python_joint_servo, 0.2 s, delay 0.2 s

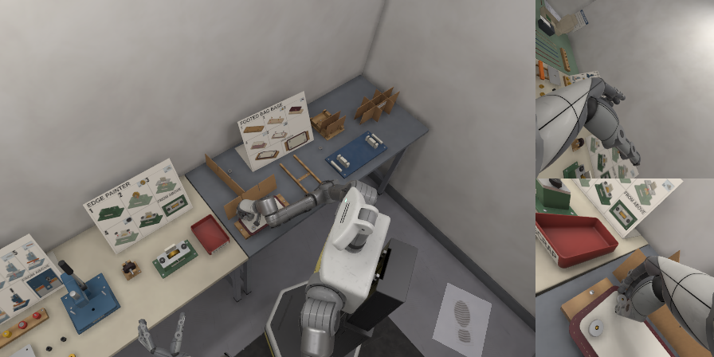R joints 15 33 -46 118 0 -85 63, 533 -183 46, 0 -1 -100, 99 -11 0, 19, tips 15 32 134, 26 68 135, 7 67 136, -11 47 60. L joints -20 56 29 134 64 -18 103, 507 451 488, 56 -81 17, -82 -57 2, 104, tips 9 10 133, 25 -112 135, 7 -113 135, -11 -113 131. Torso joints 807. Base. Camera 146 596 1735, 19 -51 -84, -91 -41 4
right.servo_j([0.255, 0.569, -0.807, 2.063, 0.001, -1.479, 1.093])
right.gripper.move(0.019)
right.move_thumb(0.015, 0.032, 0.134)
right.move_index(0.026, 0.068, 0.135)
right.move_middle(0.007, 0.067, 0.136)
right.move_ring(-0.011, 0.047, 0.060)
left.servo_j([-0.356, 0.978, 0.507, 2.342, 1.119, -0.310, 1.793])
left.gripper.move(0.104)
left.move_thumb(0.009, 0.010, 0.133)
left.move_index(0.025, -0.112, 0.135)
left.move_middle(0.007, -0.113, 0.135)
left.move_ring(-0.011, -0.113, 0.131)
torso.move(0.807)
base.move(0.000, 0.000, 0.000)

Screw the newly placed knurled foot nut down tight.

right.servo_j([0.459, 0.947, -0.970, 2.063, 0.724, -0.847, 0.278])
right.gripper.move(0.025)
right.move_thumb(0.015, 0.030, 0.134)
right.move_index(0.026, 0.071, 0.135)
right.move_middle(0.007, 0.071, 0.136)
right.move_ring(-0.011, 0.044, 0.067)
left.servo_j([-0.357, 0.980, 0.505, 2.338, 1.122, -0.307, 1.791])
